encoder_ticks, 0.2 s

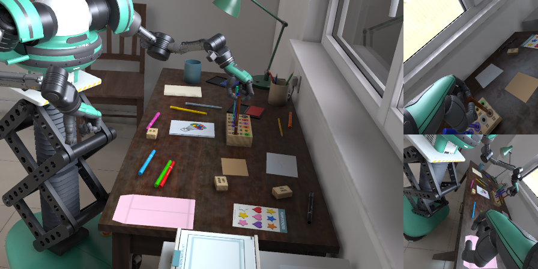R joints 55 85 -53 119 119 -75 -73, 349 -259 199, 0 -1 -100, -17 99 -1, 14, tips 18 26 107, 17 67 108, 7 43 74, -10 40 66, -22 39 59. L joints 16 53 -5 114 36 -74 37, 522 350 168, 9 -5 -99, -97 -23 -7, 2, tips 18 -34 106, 19 -57 108, 6 -45 63, -10 -43 57, -22 -42 52. Torso joints 261. Base. Camera 1144 -1043 780, -43 79 -44, 86 51 8
2673,3014,1440,3398,3408,1199,1223,14,18,26,107,17,67,108,7,43,74,-10,40,66,-22,39,59,2235,2648,1986,3342,2463,1207,2472,2,18,-34,106,19,-57,108,6,-45,63,-10,-43,57,-22,-42,52,261,0,0,2048

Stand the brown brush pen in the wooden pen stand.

2673,3014,1440,3398,3408,1199,1223,14,18,26,107,17,67,108,7,44,74,-10,40,65,-21,39,59,2228,2645,1984,3338,2457,1217,2472,0,18,-37,104,19,-53,105,7,-44,63,-10,-43,57,-22,-42,52,261,0,0,2048
